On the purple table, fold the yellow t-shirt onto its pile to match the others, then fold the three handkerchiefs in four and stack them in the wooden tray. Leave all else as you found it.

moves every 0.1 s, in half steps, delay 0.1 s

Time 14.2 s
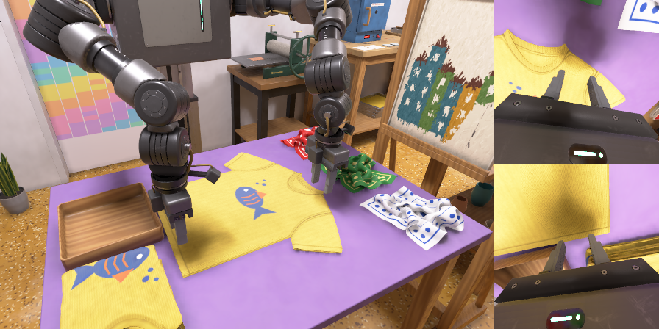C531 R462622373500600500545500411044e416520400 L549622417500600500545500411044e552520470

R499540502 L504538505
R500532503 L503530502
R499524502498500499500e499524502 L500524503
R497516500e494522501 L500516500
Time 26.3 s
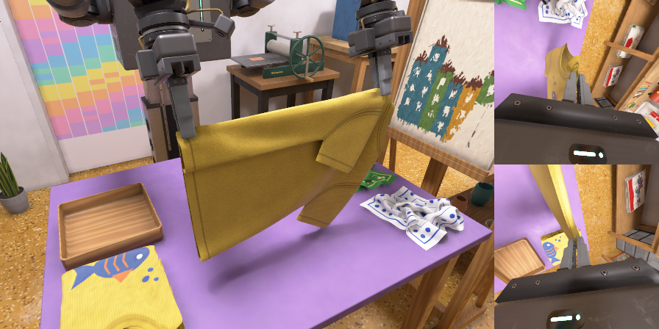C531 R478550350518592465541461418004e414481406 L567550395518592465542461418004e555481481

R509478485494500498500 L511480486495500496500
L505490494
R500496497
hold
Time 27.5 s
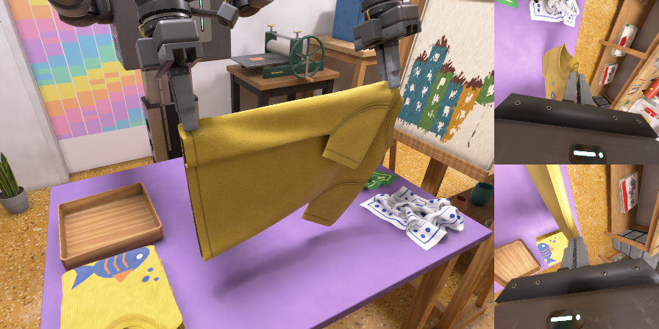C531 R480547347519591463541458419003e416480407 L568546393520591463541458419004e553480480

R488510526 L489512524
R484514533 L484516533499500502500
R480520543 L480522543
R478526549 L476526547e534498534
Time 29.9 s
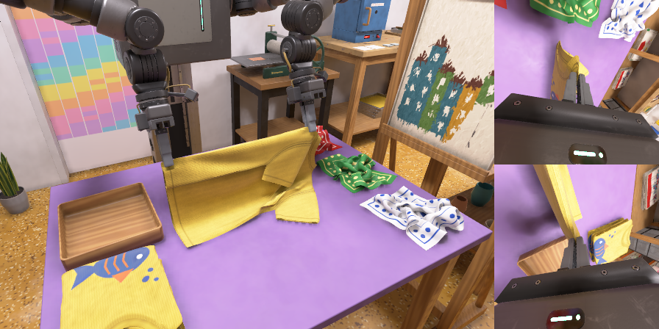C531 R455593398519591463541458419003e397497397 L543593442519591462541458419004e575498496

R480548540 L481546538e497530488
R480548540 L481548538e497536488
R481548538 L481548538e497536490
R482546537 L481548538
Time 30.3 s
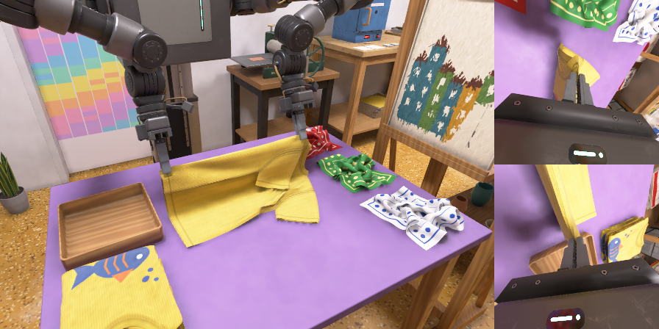C531 R451603406519591463541458419003e401505396 L539603450519591462541458419004e575505494

R481548538 L480548540
R480548540e532538504 L480548540
R478546541e532540507 L480546540
R480544540e533544510 L480544540e496556495
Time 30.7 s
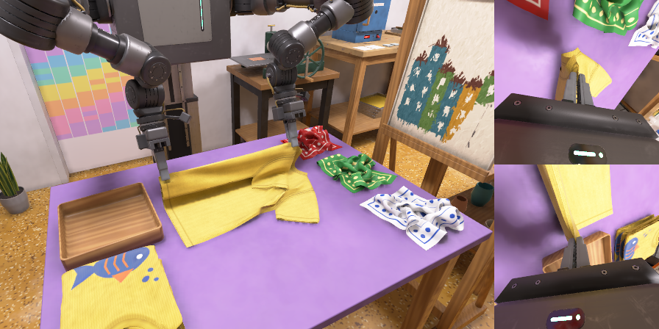C531 R447613414519591463541458419003e406514397 L535613458519591462541458419004e573514491

R481544541 L478544541e497568500
R480544543 L480544543e494564498
R479542544 L480542543e485554491
R477538543 L477538543e479546481
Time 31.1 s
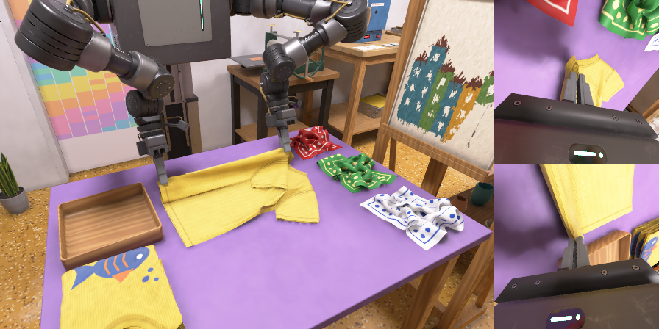C531 R443622422519591463541458419003e412523399 L530622467519591462541458419004e572526490

R480532540 L480532540e479538481
R482528534e549528528 L482528534
R488520526e549512525 L488520526
R492512517e540504523 L491514518
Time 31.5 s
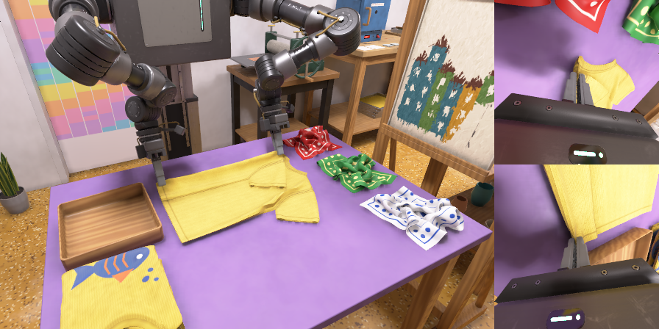C531 R439629430519591463541458419003e421531404 L526629474519591462541458419004e568535487

R495506509
R498502503
L500500500
hold
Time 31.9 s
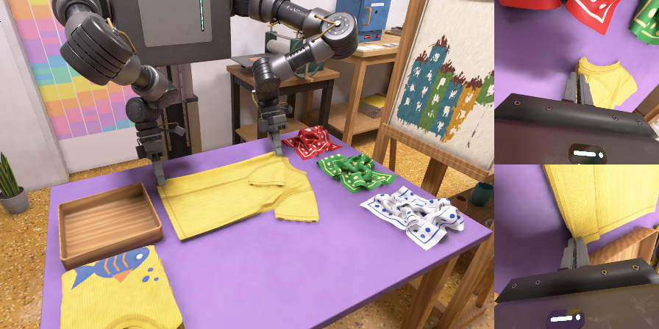C531 R438630432519591463541458419003e426532406 L526630476519591462541458419004e565537485

R500500500498500499525 L500500503500500500524
hold
L500500500
R500500500
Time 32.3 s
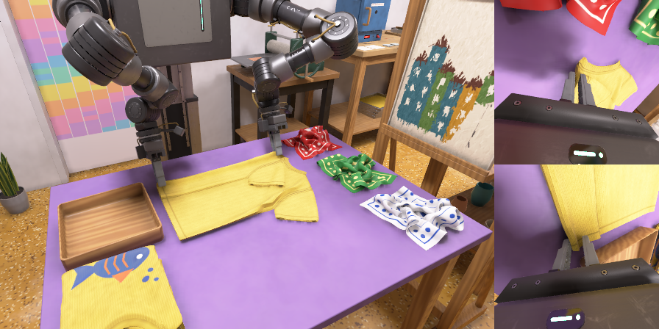C531 R438630432519591462540458419028e427532407 L526630476519591462541458419015e565537485

hold
hold
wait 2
R496488505502500501500 L498488506502500501500
R494476511503498502500 L493474512503498502500
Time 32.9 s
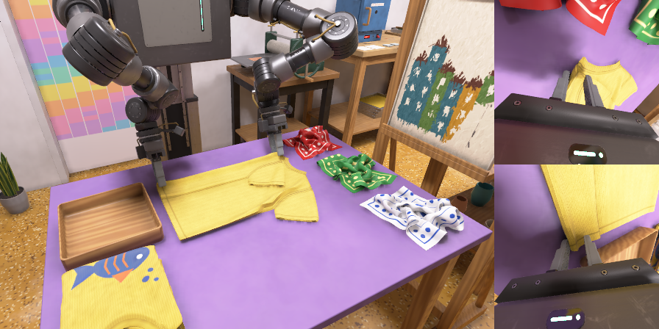C531 R438630432519591462540458419028e427532407 L526630476519591462541458419028e566537485

R493462515505498504500e530448513 L491460515505500504500e464448455
R491456515508502503500e536432515 L491454515506502502500e459432451
R494454511509508502500e515432504 L495454509508508499500
R500460503512516501500 L499460502510516497500
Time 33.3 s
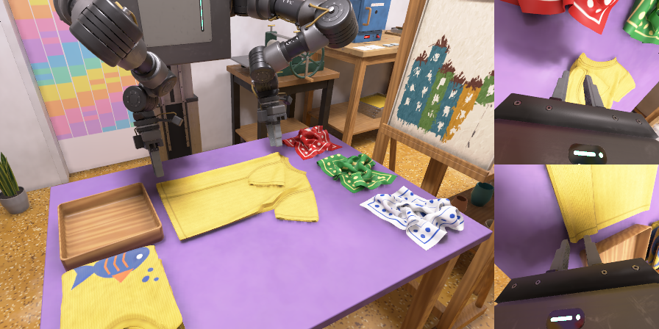C531 R436622434517592466541462417028e432523408 L524622479517592465541461417028e560528478

R507466490513524500500 L503466487511524496500
R511468483514530498503 L505470474509528495503
R514472475512530497500 L508472463509528495500
R518476471512530497500e434472472 L508474456509530495500
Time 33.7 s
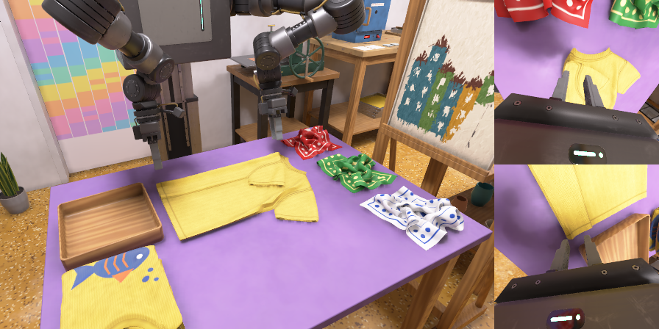C531 R438615432512595472525469408028e426512404 L525615476515594469525466409031e565519481

R520480467512530497500 L509478449509530495500
R522482464512530497500 L510482445509530495500
R524484463514528495500 L511484443509528495500
R525488461514528495500 L513488444509530495500
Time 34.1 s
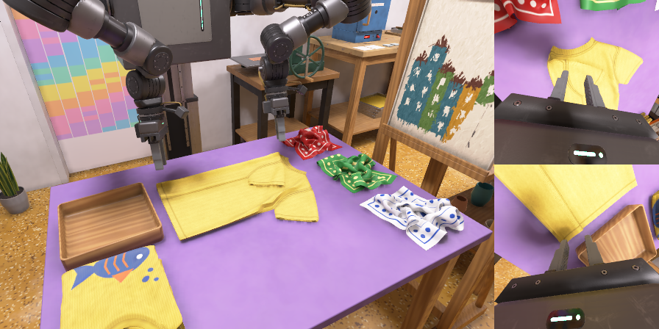C531 R442611426509597478504477403031e413506399 L527610465512596473504473404031e570513487

R522492464512530497500 L510492445509530495500
R521496466511530499500 L509496446508530493500e492486491
R521498466508532499500 L509498449506530495500
R520500465507532498500 L510500447505532494500
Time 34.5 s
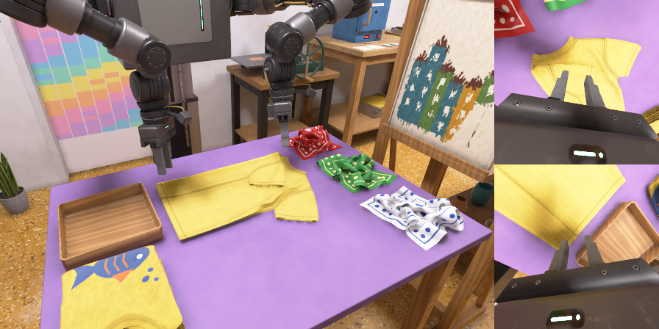C531 R447609418507599485483486402031e405504397 L529609454511597477482479404031e571510487

R520502465506532499500 L510502447505532494500
R520504465506532499500 L509502446504532495500
R522504464506532499500 L508502443505532496500
R522504464506532499500 L510504445504530495500
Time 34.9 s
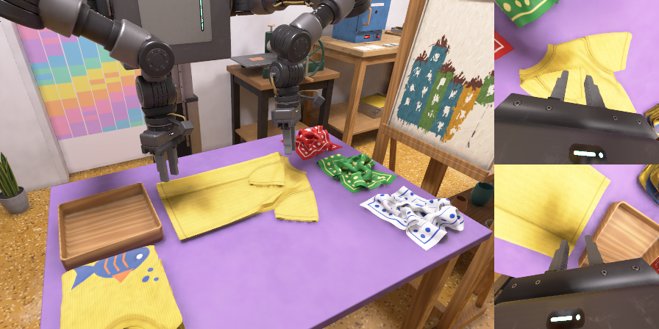C531 R451610411504599488460491409031e404505397 L531609443509597479460484410031e569510485

R522506461504532501500 L509506442505530494500
R520508460504532501500 L511508440505532494500
R523510460506532499500e513508503 L509510439506532495500
R523512460506532499500 L509512439505532496500e469500471
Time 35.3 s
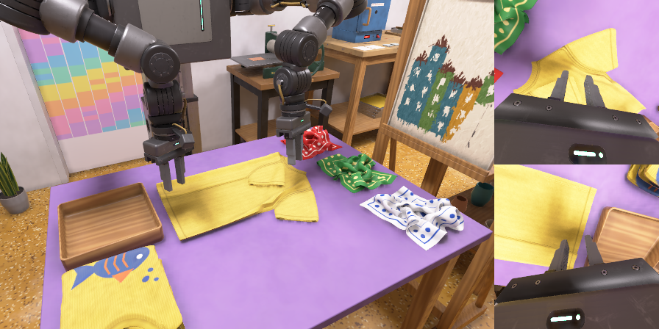C531 R456611403501600491440494420031e405507397 L533611430509598481440490421031e565510481

R524514458506532499500 L510514437504532495500
R524516458506532499500 L510514435504532495500
R526518457506532499500 L510518435504530495500
R524520458506530499500 L510518435504530495500
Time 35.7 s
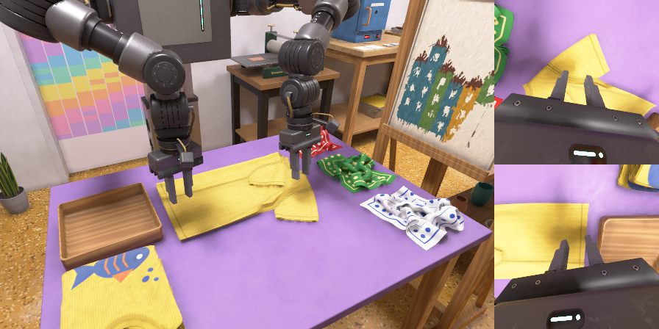C531 R461614394500600496424497436031e409511398 L535614417507598483423494436031e557512474

R522520461504526501500 L511518440504528495500
R517518468503522500500 L506516449504522495500
R513514477503518500500 L505514464501516496500
R509510485501514498500 L504510472500512497500
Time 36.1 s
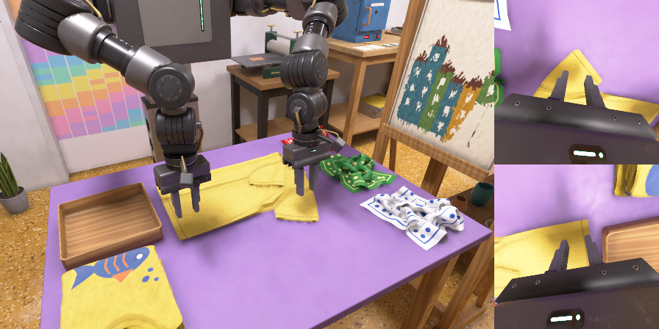C531 R465618387500600499413499451031e414516399 L537618406507599485413499451031e548516467

R505504491 L503506487
R502500497 L501502496
hold
L502498501500500500500
R500500500
